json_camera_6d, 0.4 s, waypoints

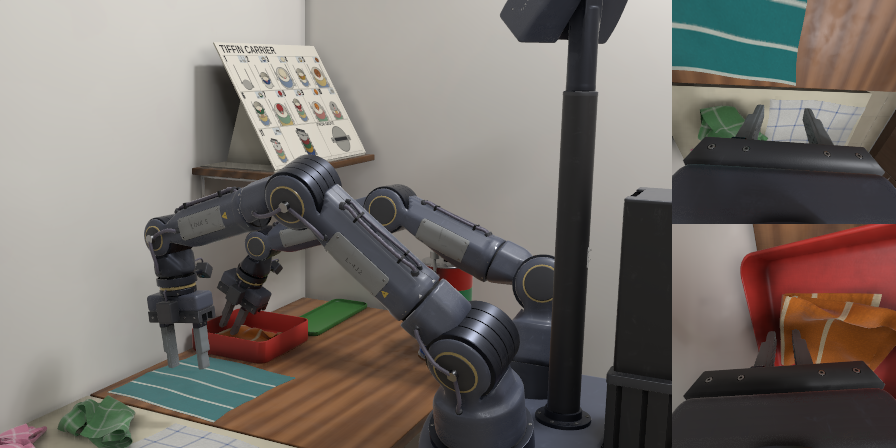R -241 230 1957, -39 84 37, 79 51 -34, 22. L -258 238 1506, 12 99 11, 87 -5 -49, 56. Base. Camera 625, 1 -98 -18
{"right": {"position": [-0.241, 0.230, 1.957], "rotation": [0.481, -0.158, 0.863, 0.787, 0.511, -0.345], "gripper": 0.022}, "left": {"position": [-0.258, 0.238, 1.506], "rotation": [0.481, -0.153, 0.863, 0.869, -0.047, -0.493], "gripper": 0.056}, "base": [0.000, 0.000, 0.000]}

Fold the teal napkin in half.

{"right": {"position": [-0.243, 0.207, 1.955], "rotation": [0.485, -0.156, 0.861, 0.765, 0.553, -0.331], "gripper": 0.022}, "left": {"position": [-0.258, 0.238, 1.506], "rotation": [0.481, -0.154, 0.863, 0.869, -0.047, -0.493], "gripper": 0.056}, "base": [0.000, 0.000, 0.000]}
